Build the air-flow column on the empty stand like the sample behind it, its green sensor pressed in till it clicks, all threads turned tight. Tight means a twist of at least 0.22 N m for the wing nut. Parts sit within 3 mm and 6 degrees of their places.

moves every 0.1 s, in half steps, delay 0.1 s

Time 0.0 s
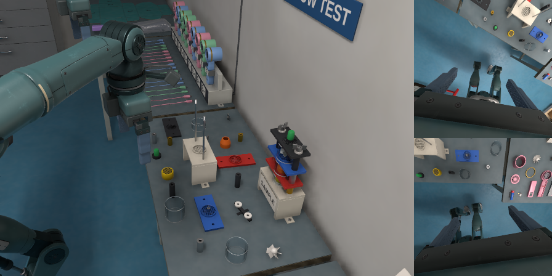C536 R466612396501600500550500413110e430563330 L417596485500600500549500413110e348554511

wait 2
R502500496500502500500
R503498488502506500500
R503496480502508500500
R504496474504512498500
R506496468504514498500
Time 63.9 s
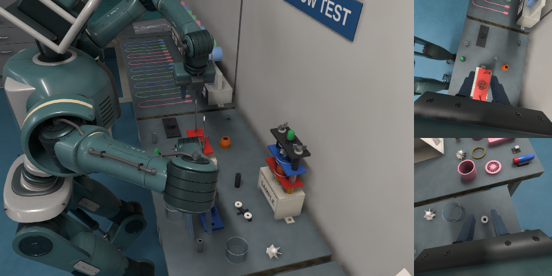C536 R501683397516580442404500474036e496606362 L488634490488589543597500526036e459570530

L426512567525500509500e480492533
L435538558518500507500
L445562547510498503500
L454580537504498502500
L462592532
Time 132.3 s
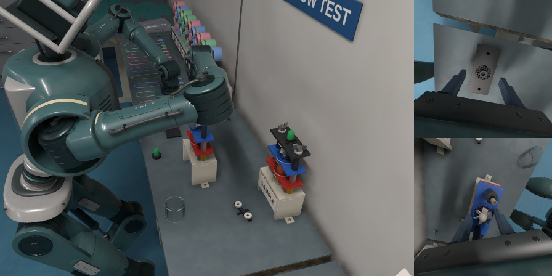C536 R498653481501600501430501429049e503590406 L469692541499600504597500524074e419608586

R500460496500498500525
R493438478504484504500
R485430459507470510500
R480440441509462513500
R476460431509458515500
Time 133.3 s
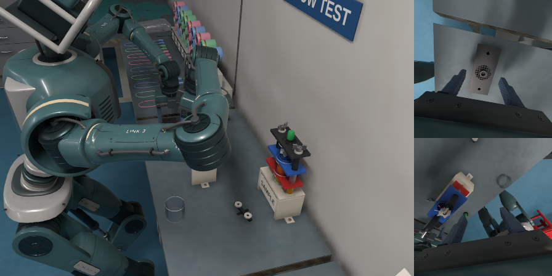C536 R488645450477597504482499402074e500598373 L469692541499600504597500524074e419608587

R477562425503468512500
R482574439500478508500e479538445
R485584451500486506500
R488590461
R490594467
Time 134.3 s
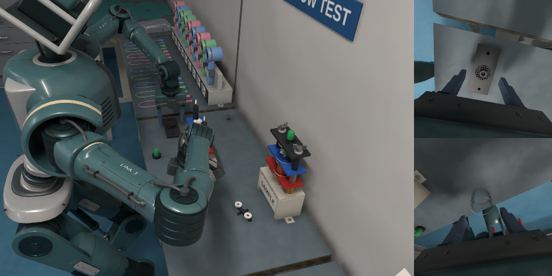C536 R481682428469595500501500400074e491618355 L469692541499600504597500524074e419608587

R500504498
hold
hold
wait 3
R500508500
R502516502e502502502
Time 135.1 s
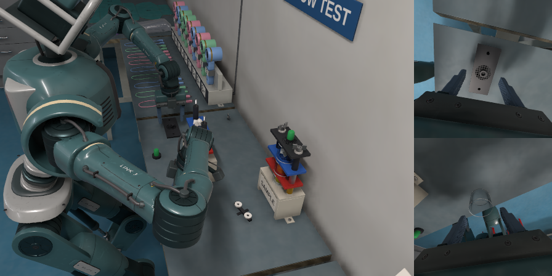C536 R481683428470595500501500400074e491618355 L469692541499600504597500524074e419608587

R502526502e504502506
R502534500
R500530500
R500518502
R500508502
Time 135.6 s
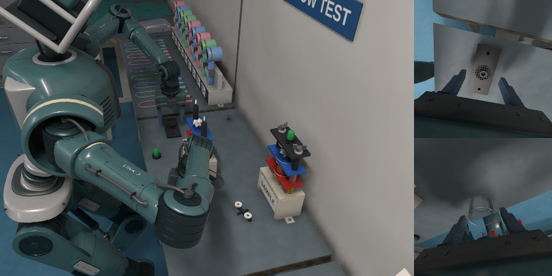C536 R482690428469595500501500400074e492620356 L469692541499600504597500524074e419608586

hold
hold
R500500498500500500477
hold
R500500500
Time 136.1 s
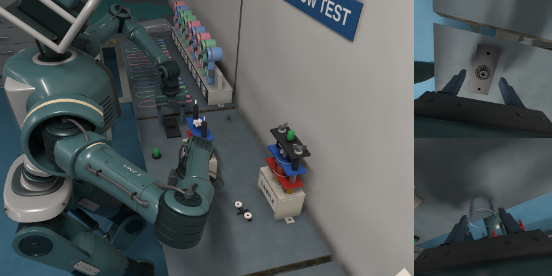C536 R482691428470595500501500400064e492620356 L469692541499600504597500524074e419608586

hold
hold
hold
R500500500500500500495
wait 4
R500482500
R500460504
R505434516500506500500
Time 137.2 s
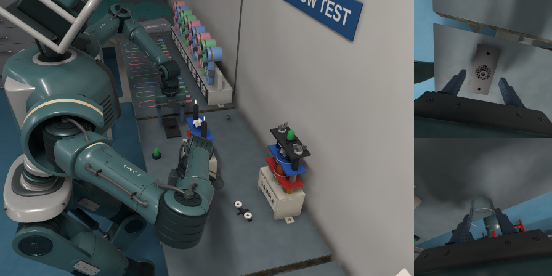C536 R482688429470595500501500400055e492619356 L469692541499600504597500524074e419608586

R510414527500512500500
R510404533500514500500
R510404535500516500500e513456523
R510404537500516500500e514452525
R512402537500516500500e512452525
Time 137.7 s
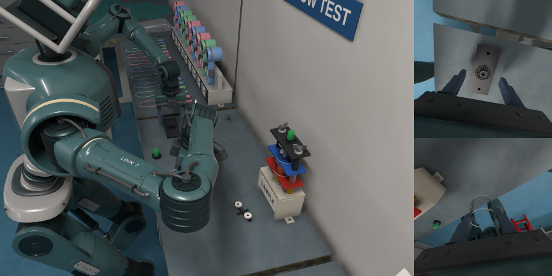C536 R484667435470595503490500400055e494611359 L469692541499600504597500524074e419608586

R512404537500516500500
R510404537500516502500
R510404537500516502500
R512404537500516500500
R512410539500516500500e504450538
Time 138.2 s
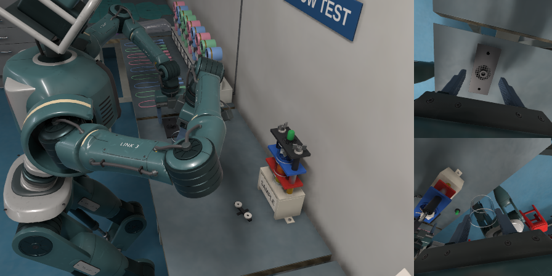C536 R487638447471595508474500403055e498596369 L469692541499600504597500524074e419608587

R515420545500516500500e503448542
R518442559500518500500e507460552
R523466573500518500500
R527488586500516500500
R530506592502516500500
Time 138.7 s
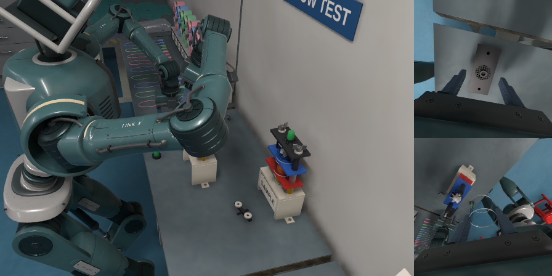C536 R492621462472595513459500409055e500587385 L469692541499600504597500524074e419608586

R527524588502516498500
R525538575502516498500
R515564545500516500500
R507586518500516500500e510530501
R502582504e507526490
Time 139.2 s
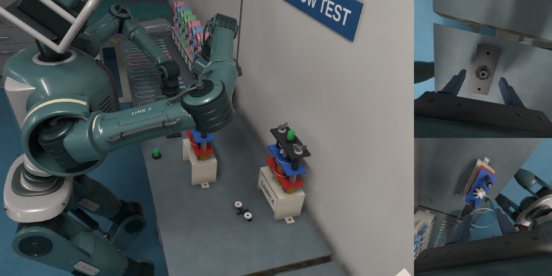C536 R497630480474595516447500415055e503589398 L469692541499600504597500524074e419608586

R500560500502504500500
R500538500
R502524498
R500512498
hold
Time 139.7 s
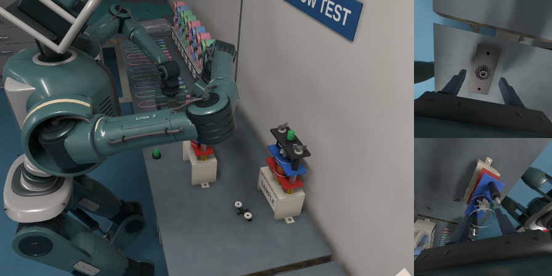C536 R498645481475595518443501418055e505595396 L469692541499600504597500524074e419608587

hold
L500508500
L500516500
L500528500
L500536500e506528500
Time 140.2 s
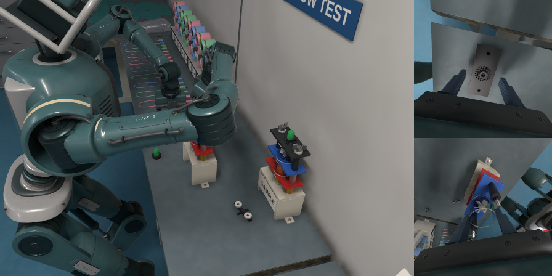C536 R498645481475595518443501418055e505595396 L469695541499600504597500524074e420609586

L500530500
L500518500
L502508498
L500504500
hold
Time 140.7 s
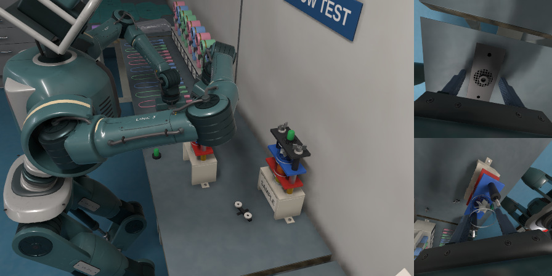C536 R498645481475595518443501418055e504595396 L469700541499600504597500524074e421613586

hold
L500500500500500500460
R500504500 L500500500500500500460
R500508500 L500500500500500500460
R500510500 L500500500500500500460
R500508500 L500500500500500500460
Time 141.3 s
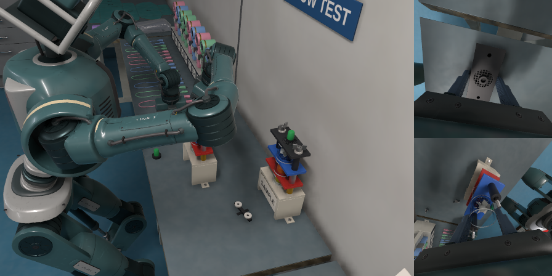C536 R498646481475595518443501418055e505596396 L469700541499600504597500524055e421613586

R500508500 L500498500500500500490
R500508500 L500498500500500500490
L500500498500500500490
R500502500
L500500500
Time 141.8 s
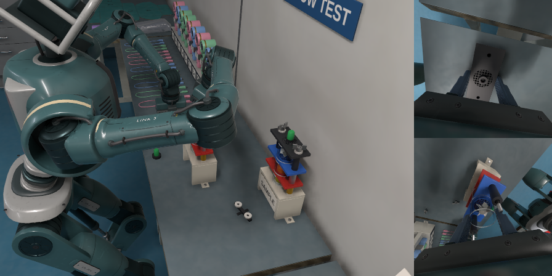C536 R498648481475595518443501418055e505597396 L469700541499600504597500524055e421613586

hold
hold
hold
R500502500500500500511
hold
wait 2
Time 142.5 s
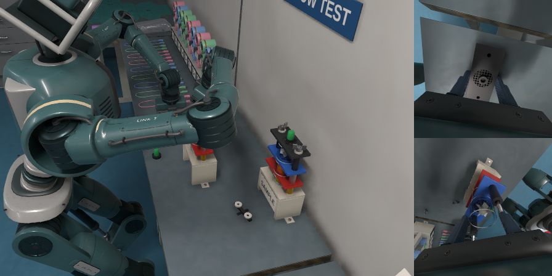C536 R498648481475595518443500418066e505597396 L469700541499600504597500524055e421613586

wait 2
R500480500 L500482500
R500456500500500500470 L500460498
R502434496 L504434492
R509426487498500498500 L507416484
R530448462496504496500 L509404479
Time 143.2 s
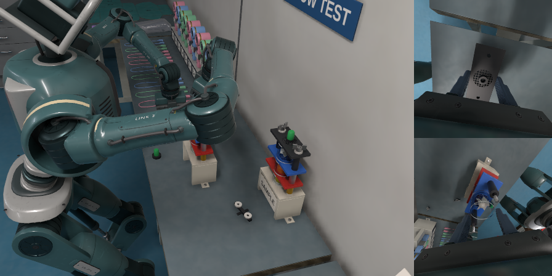C536 R498638480475595518443501418047e503592396 L469689540499600504597500524055e418609587

R546478437496506494500e491484450 L511402477e505458492
R557500422494508492500 L511402477
R555514422493508490500 L513402477
R548534433493506490500 L512404475
R541554443494506492500 L514408471
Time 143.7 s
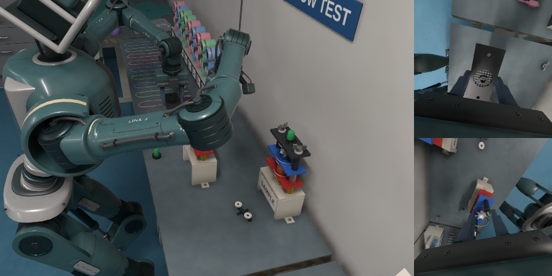C536 R510634465482597515439500421036e501591384 L472666535499600505597500524055e420600585

R533574454492508493500 L519418459e533452476
R530586462492508493500 L525428446
R528592464492508493500 L530438434500498500500
R526594464494508492500e501530484 L535446426
R524594466493508490500e499528482 L537450422500498500500
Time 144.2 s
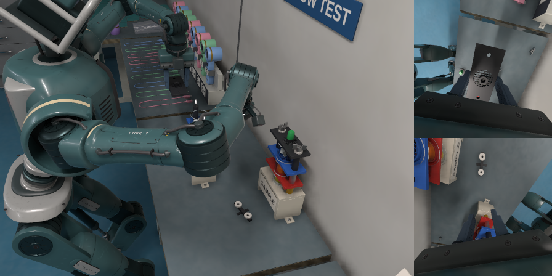C536 R519654452489599509433499425036e501599376 L478644522499600505597500525055e430588578

R526594466493508490500e501534488 L537456420
R526592466494508492500e501536490 L539466417
R526590466494508492500e502534494 L539480415
R522580469494506492500e502530498 L541496413
R518566475496504494500e502526500 L541510413
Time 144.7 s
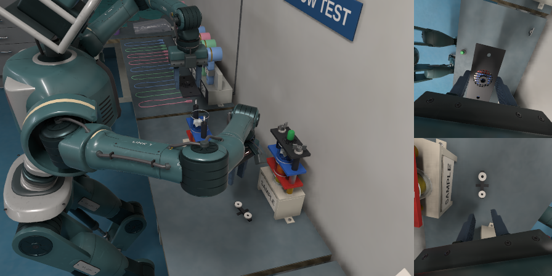C536 R526679443497600503428500431036e501608373 L488634500498600505597501525055e447578560

R513546483496504496500e500514498 L535516424
R507528490 L530516436
R502512496 L519510457
R500502498500500498500 L512506473
L505504488
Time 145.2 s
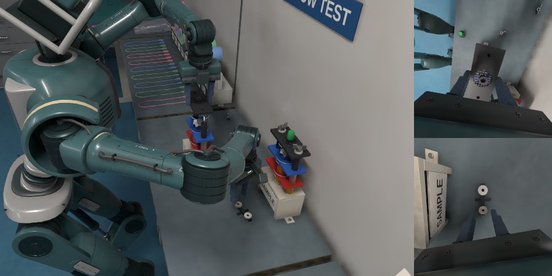C536 R529691438500600500426500433036e502612373 L497637481498600505597501525055e460579543

hold
hold
R500506502
R500514502
R500526500
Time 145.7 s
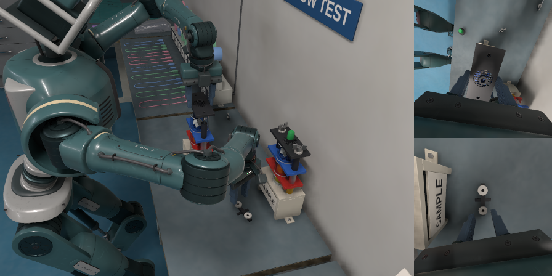C536 R529692439501600500426500433036e502612373 L497638480498600505597500525055e460579542

R500534500
R500530500
R500518500
R500508500
hold
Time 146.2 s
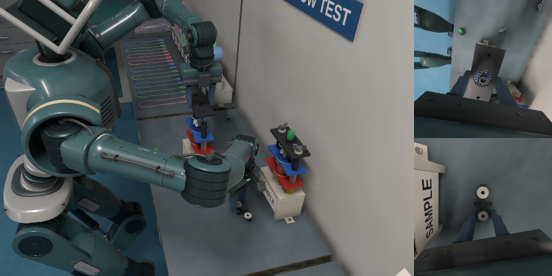C536 R529698439501600500426500433036e502616374 L497638480498600505597500525055e460579542

hold
R500500500500500500478 L500500500500498500500
L500502500
L502506500
L502508500
L500510500
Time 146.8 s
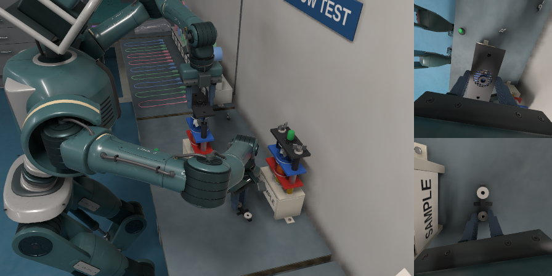C536 R529698439501600500426500433021e502616374 L497638480498600505597500526055e460579542

L500510500
R500500500500500500492 L500510502
L500510502
L500510500
L500510500
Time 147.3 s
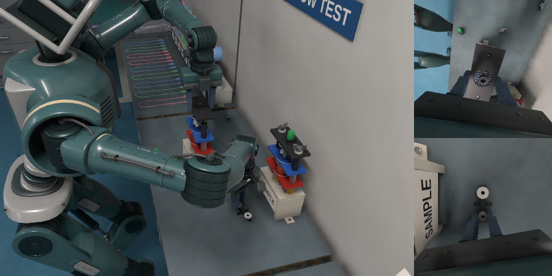C536 R529698439501600500426500433020e502616374 L497641480498600505597500526055e461580543

L500512500
L500512500
L500510500
hold
L500500500
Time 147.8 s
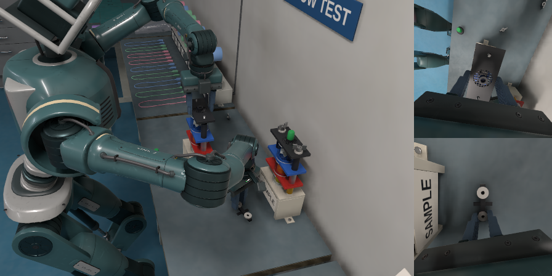C536 R529698439501600500426500433020e502616374 L497643480499600505596500526055e461581543

hold
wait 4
L498502498
L498506498
hold
L498502500
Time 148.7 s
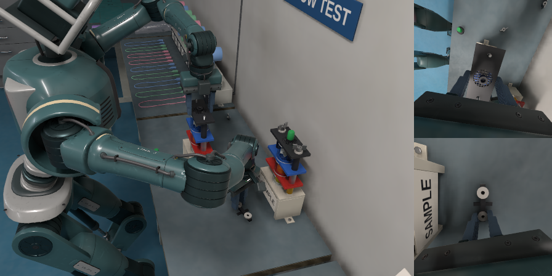C536 R529698439501600500426500433020e502616374 L497644480498600505597500526055e461582543

L500500500
L502498502
hold
hold
L500500500
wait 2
L500504500
L500510500500500500511
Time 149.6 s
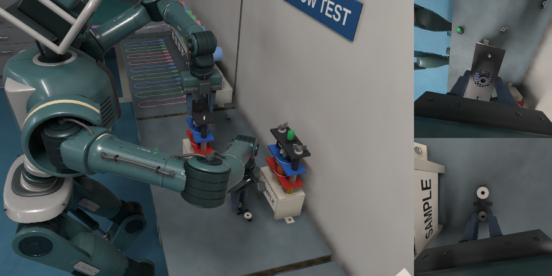C536 R529698439501600500426500433020e502616374 L497644480498600505597500526055e462582543

hold
hold
hold
hold
hold
R500480500 L500480500
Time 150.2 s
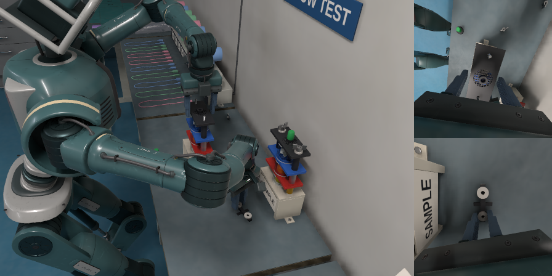C536 R529698439501600500426500433020e502616374 L497645480498600505597500526066e462582543

R498456502 L502460506
R495428508 L512452537
R489410515 L524458571500500500465
R487398521 L532480590498500500500
R487398523 L534504594498502500500
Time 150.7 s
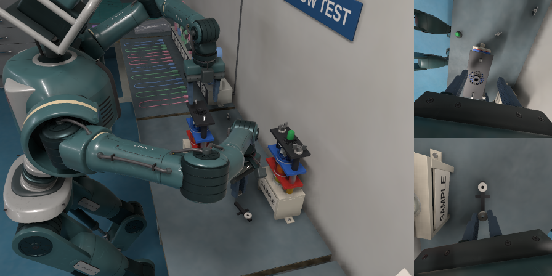C536 R528684440501600500426501433020e501609373 L500636488498600505597500526065e458580547

R487398523e497450510 L534520596498504500500
R485398523e495446512 L536524598498504500500
R482400527 L536526598498504498500
R478408533 L534528596498504498500
R471418548500498500500 L534528596496504498500
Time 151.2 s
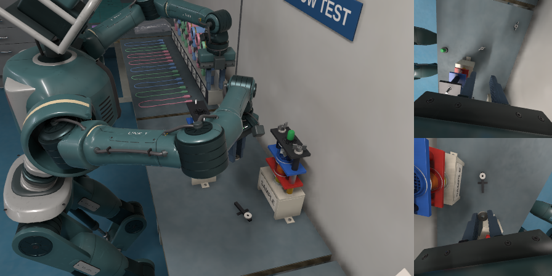C536 R524656447501600500426501433020e500596376 L510640514499600502597501523031e452587561

R464430560500496500500 L534530594498504500500e484522525
R458440571500494500500 L531542586498504500500e489522519
R453448575 L529554574
R451460579500496500500 L524570565500502498500
R449474581500496500500 L519582555
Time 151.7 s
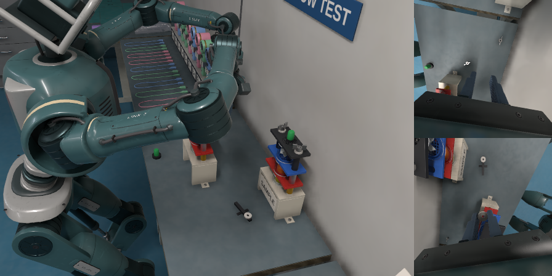C536 R512636465501600500429501430020e501585394 L519653539499600499598501520031e449597568

R447490585e495480580 L517590551
R447504585e493486583 L517594549
R451514577e493496577 L517594549
R460516567e492502565 L519592547500500500500
R473514546 L517582543
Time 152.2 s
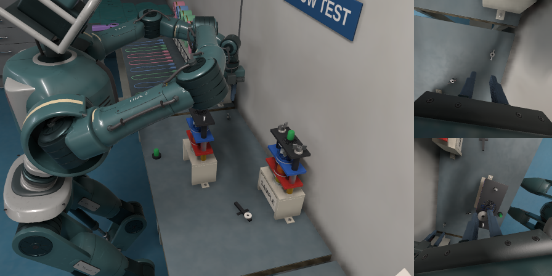C536 R499635486501600499430500429020e499582411 L523675551500600499598500519031e451607569

R482508527 L512568535
R491504513 L510548525
L507530516
L502512506
hold
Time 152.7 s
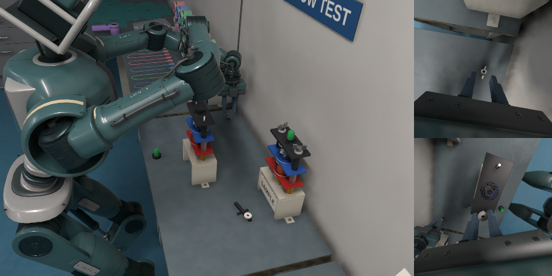C536 R495637493501600500430501429020e498583418 L527691560499600499598501519031e454617566

hold
hold
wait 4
R500502500
R500506500500498502500
R500510500
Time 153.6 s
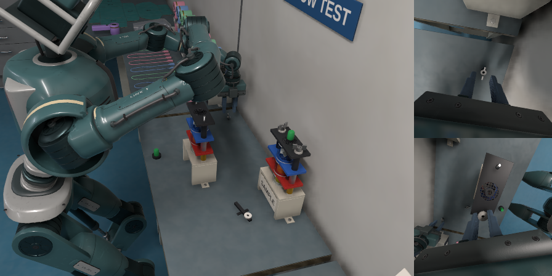C536 R495638493501600500430500429020e499583418 L526692560500600499598500519031e454617566

R502510500
R500510500
R500508500
hold
hold
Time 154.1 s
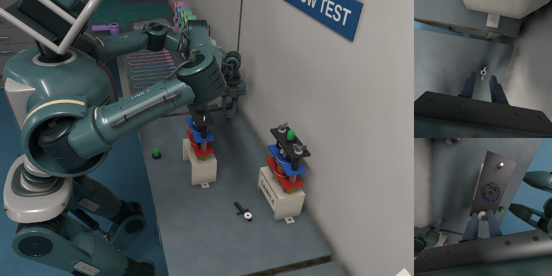C536 R495640493500600500430500428020e499584418 L526692560500600499598500519031e454617566

hold
R500508500
R500516500
R500514500
R500506500500502500512
hold
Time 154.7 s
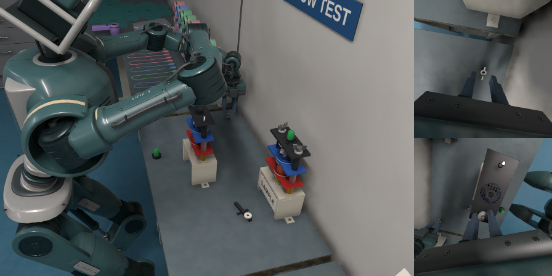C536 R495642493500600500430500428020e500585418 L526692560500600499598500519031e454617566

hold
hold
hold
hold
R500472502500500500504
R504446496
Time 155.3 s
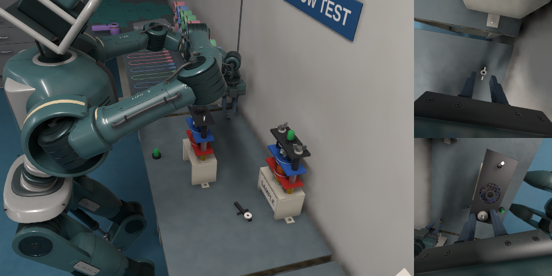C536 R495642493500600500430500429032e499585418 L526692560500600499598500519031e454617566

R520450469 L500500500
R538470438500502500500
R551488419
R555496410500502500500e507502415
R556502408498504500500e501504414
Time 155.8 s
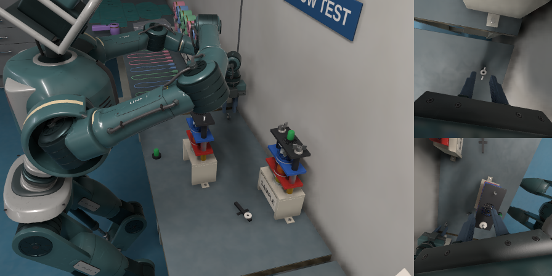C536 R503633479500600500429500430036e500583406 L527692560500600499598500519031e454617566

R556500408500504500500
R557502410500504500500
R555506412
R547522421498502500500
R542540431
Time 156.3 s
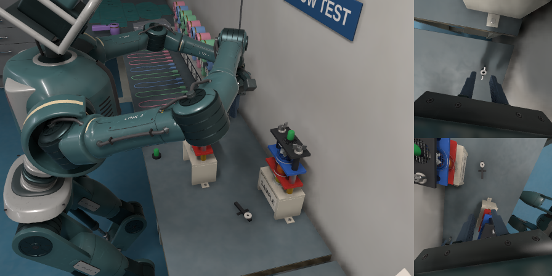C536 R518634455500600501427501432036e499586384 L526692560500600499598500519031e454617566

R535564446
R527584456e498534462
R524594460
R524596462
R522598465
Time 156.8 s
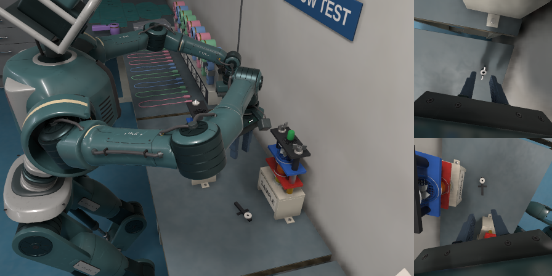C536 R527654441500600500426500432036e499596372 L526692560500600499598500519031e454617566

R522598465
R522596465
R522596465
R520586469
R516574473e500524496
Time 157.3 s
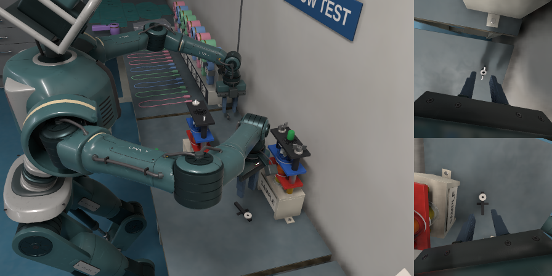C536 R533680431500600499426500432036e499608367 L526692560500600499598500519031e454617566

R511550481
R507530488
R504514494
hold
hold
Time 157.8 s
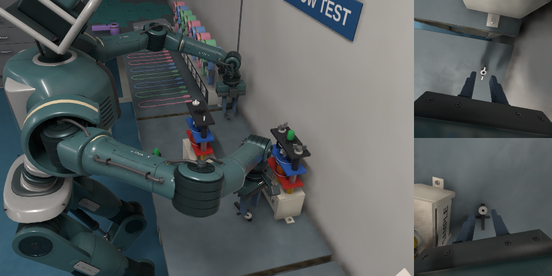C536 R535690428500600500426500432036e499613366 L526692560500600499598500519031e454617566

hold
R500506500
R500514500
R500526500500502500500
R500532500
R500528500
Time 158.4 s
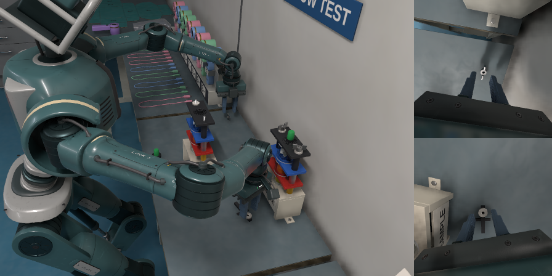C536 R535695428500600500426500433036e499615367 L526692560500600499598500519031e454617566

R500518502
R500508502
hold
hold
R500500500500500500478
hold
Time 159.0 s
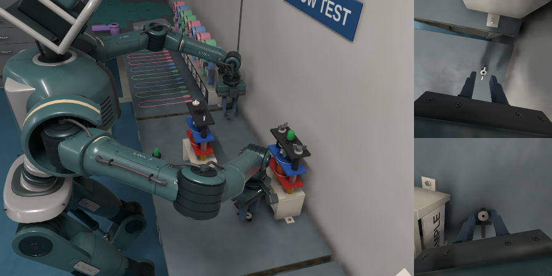C536 R535698428500600500426500433036e499616368 L526692560500600499598500519031e454617566

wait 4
R500500500500500500492
hold
hold
R500480500
R498458502
